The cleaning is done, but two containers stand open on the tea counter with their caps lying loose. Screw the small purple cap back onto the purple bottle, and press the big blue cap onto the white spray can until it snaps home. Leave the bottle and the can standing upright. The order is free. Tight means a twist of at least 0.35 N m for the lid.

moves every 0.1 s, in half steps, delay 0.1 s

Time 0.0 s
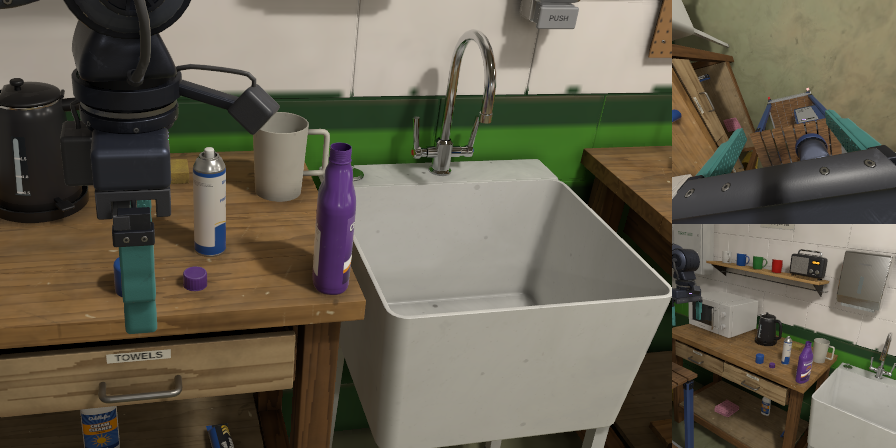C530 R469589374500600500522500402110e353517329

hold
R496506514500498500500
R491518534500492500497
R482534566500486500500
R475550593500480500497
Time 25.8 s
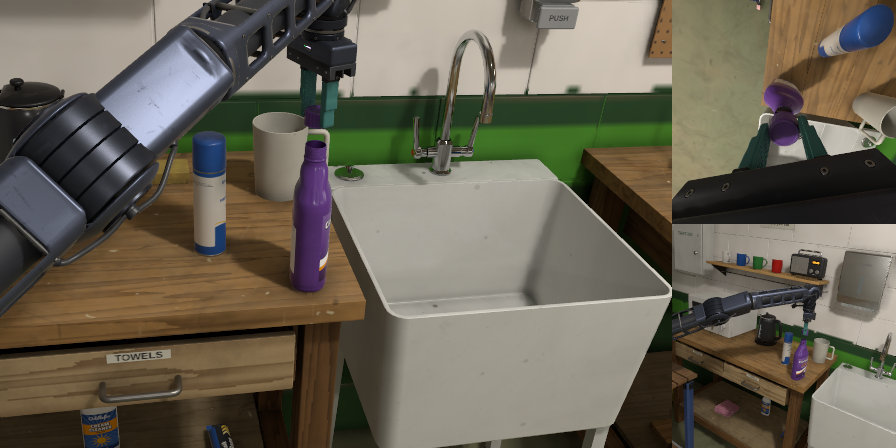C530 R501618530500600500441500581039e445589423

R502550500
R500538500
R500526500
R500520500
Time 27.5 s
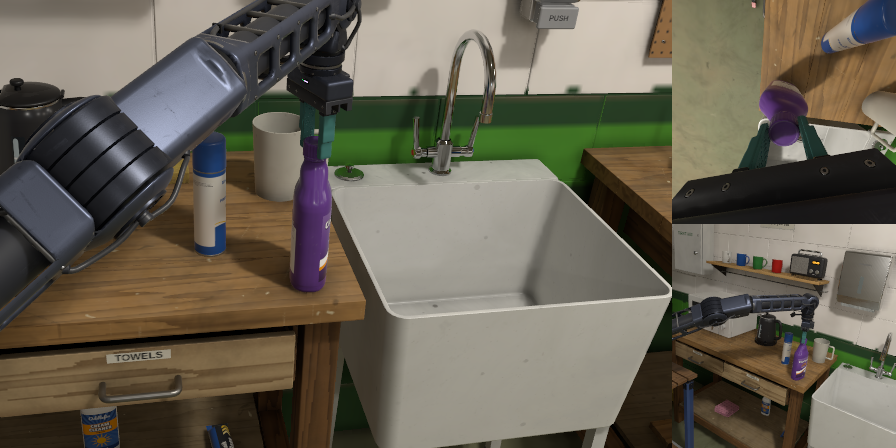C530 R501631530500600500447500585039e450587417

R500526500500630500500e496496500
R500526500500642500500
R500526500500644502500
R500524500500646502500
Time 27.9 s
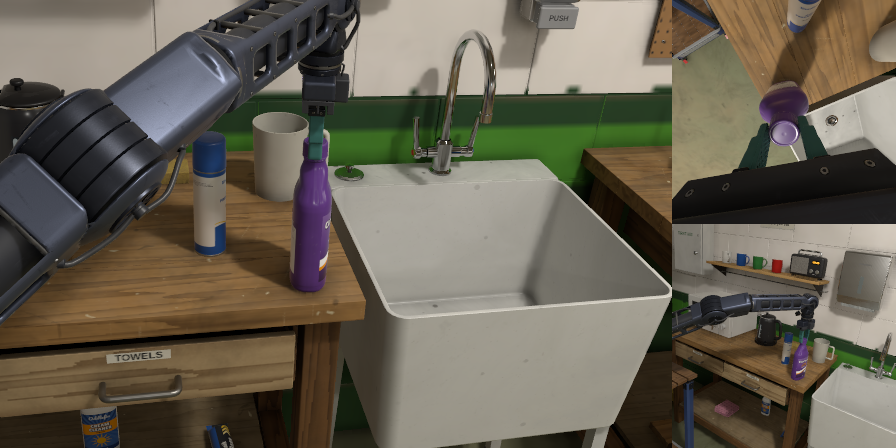C530 R501631530500600501509499600039e448586417

R502524500498646502500
R500524500498646502500
R502524500500644502500
R500524500500644502500
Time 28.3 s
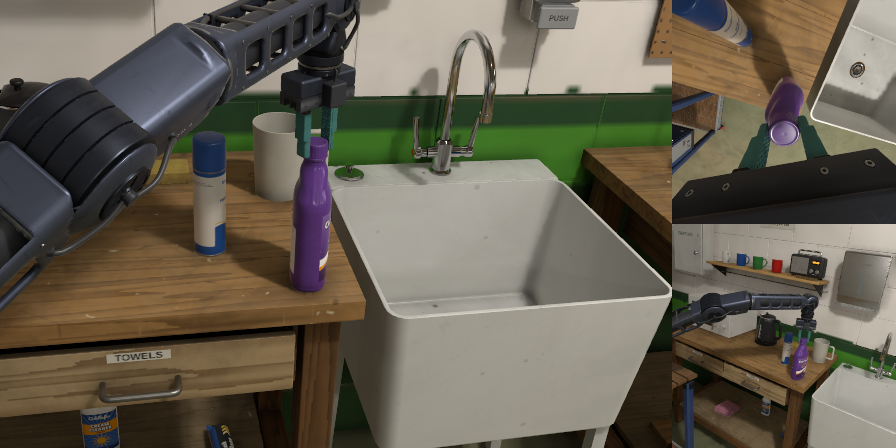C530 R501631530500600501579499561039e445584419

R500524500498646502500e490496506
R500524500500646502500e490496506
R500524498500646502500e490496506
R500522500500644502500e488496506
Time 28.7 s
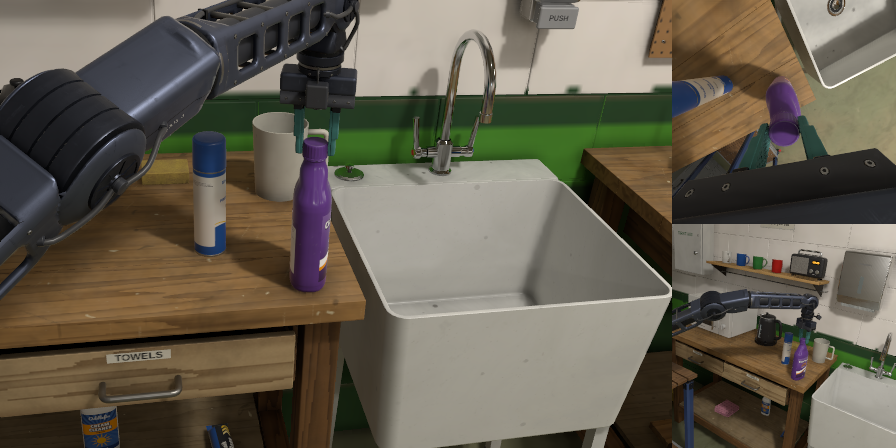C530 R502631530501600501599500484039e443583420

R500522500500646502500
R500522500500646502500
R500522500500646502500
R498522500500644502500
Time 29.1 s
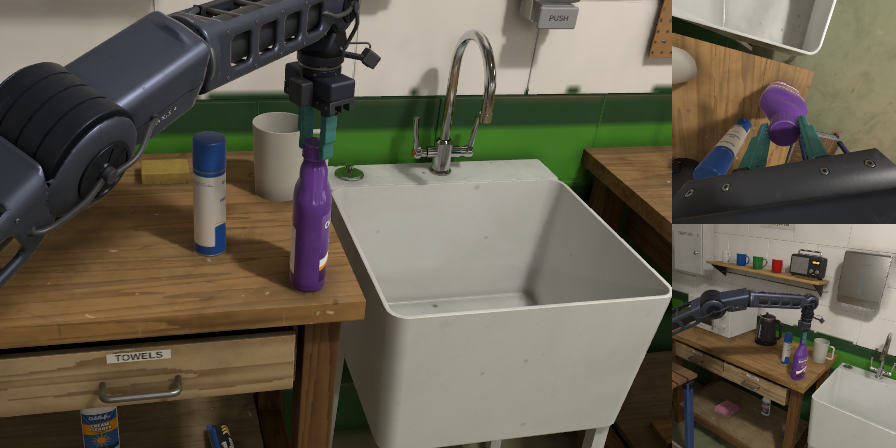C530 R502631530500600500556500417039e440582421

R498522500500640502500
R500522500500634502500
R500520502500616502500
R500520502500596502500
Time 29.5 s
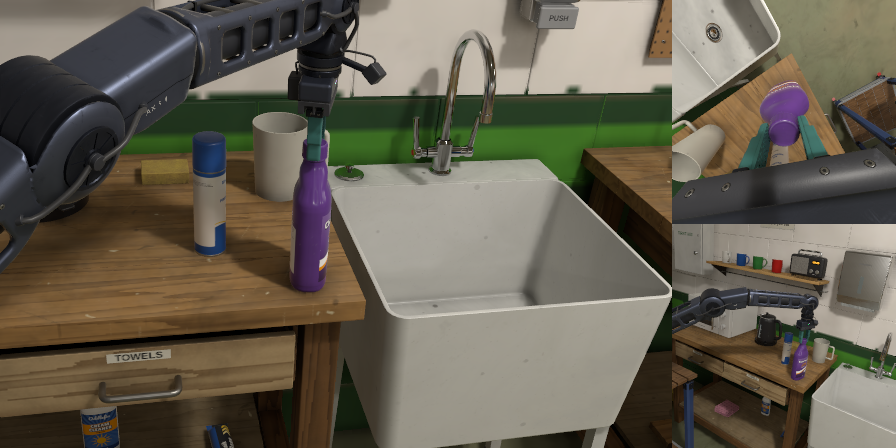C530 R502631530500600500489500401039e437581423

R498520500500562500500
R498520500
hold
hold
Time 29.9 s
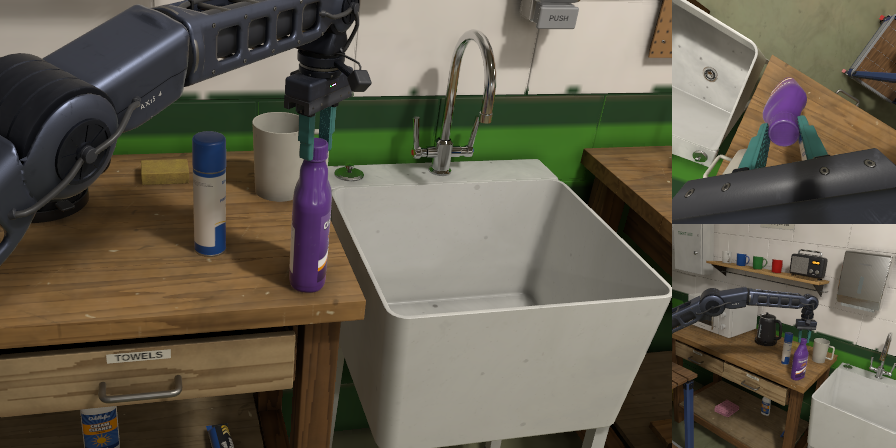C530 R502632530500600500441500419039e435580424

hold
R498510504
R498502504500502500510
R498500504500502500508
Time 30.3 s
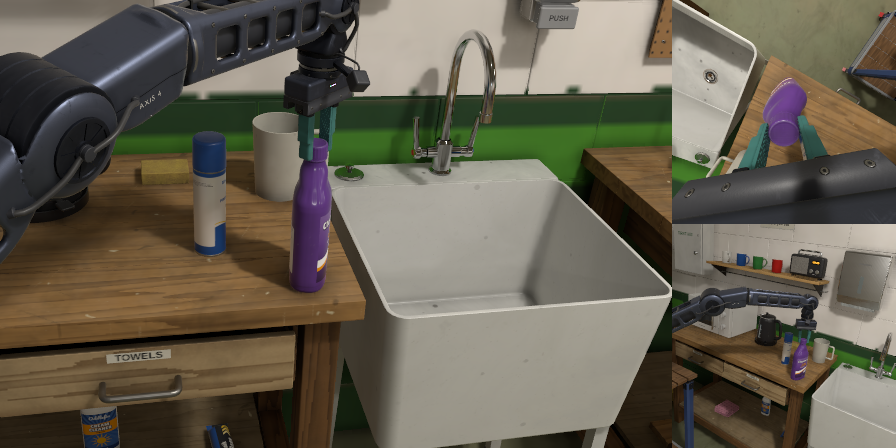C530 R502632530500600500440500420039e435580424

hold
hold
hold
R500498500
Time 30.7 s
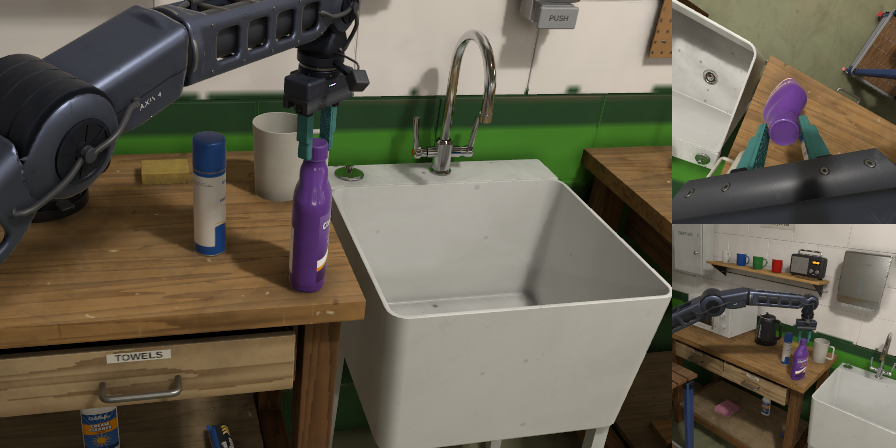C530 R501632530500600500440500420047e435581424

R500494500
R500478500
R500462500
R500460500
